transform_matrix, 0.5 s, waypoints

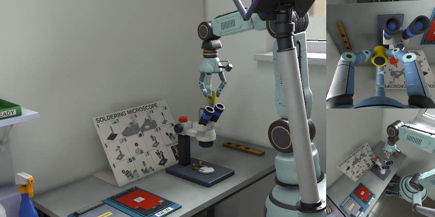R 286 -150 328, 0 -1 -100, 82 57 -1, 31, tips 0 -24 146, 19 11 146, -22 12 146. Base. Camera -146 1405 673, 37 -90 -24, -93 -37 -4
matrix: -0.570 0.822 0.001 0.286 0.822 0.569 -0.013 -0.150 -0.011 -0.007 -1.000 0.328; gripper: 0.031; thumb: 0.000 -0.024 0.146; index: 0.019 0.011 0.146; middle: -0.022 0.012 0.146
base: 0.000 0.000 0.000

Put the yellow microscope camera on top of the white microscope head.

matrix: -0.581 0.814 0.006 0.306 0.814 0.581 -0.006 -0.093 -0.008 0.001 -1.000 0.361; gripper: 0.016; thumb: 0.000 -0.008 0.138; index: -0.001 -0.001 0.135; middle: -0.001 -0.002 0.135
